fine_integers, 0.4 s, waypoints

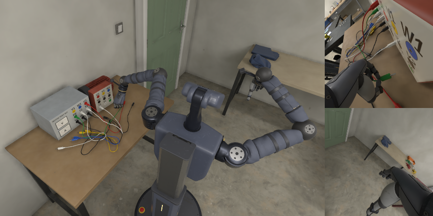R 506 -186 397, 0 0 -100, 100 0 0, 96, tips 15 -12 123, 21 106 124, 4 106 125, -13 107 122, -28 104 102. L 283 646 37, 18 5 -98, 98 7 19, 0, tips 15 -37 107, 19 -52 108, 7 -45 63, -10 -43 56, -22 -42 51. Base. Camera -583 -149 1107, 66 32 -68, 49 -87 7
50558,-18590,39681,-22206,-22210,8,9600,1494,-1206,12305,2111,10565,12424,395,10633,12532,-1255,10669,12163,-2815,10436,10223,28251,64617,3738,20558,22268,2508,0,1548,-3732,10693,1903,-5212,10805,654,-4547,6340,-1001,-4286,5609,-2214,-4170,5085,0,0,0

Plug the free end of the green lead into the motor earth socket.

50559,-18585,39683,-22205,-22209,6,9600,1492,-1200,12307,2112,10562,12425,393,10631,12533,-1256,10666,12164,-2815,10434,10224,28635,67352,3658,20562,22266,2519,14,1864,-4890,10042,2122,-4169,10161,653,-4548,6330,-1016,-4316,5656,-2166,-4174,5121,-2,1,2
